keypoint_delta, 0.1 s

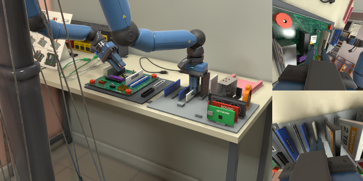R 230 624 1362, 1 100 0, 82 0 -58, 5. L -90 597 1587, 64 62 -45, 51 -78 -36, 26. Base. Camera 1489, -1 42 91, 100 3 0

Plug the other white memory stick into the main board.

R500498500504501498496501503 L500500500 B500500500
